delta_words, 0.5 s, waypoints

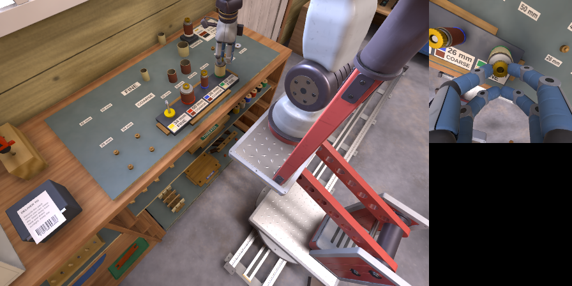R 45 507 658, 0 100 0, 24 0 97, 17, tips 18 -16 147, 18 17 147, -18 7 143, -18 -7 143. Base. Camera 1444, 1 87 49, 100 -1 0

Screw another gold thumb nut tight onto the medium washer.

R left 15 near 13 cw 65 close 15t500508497i500487496m500499500r500501500 B500500500
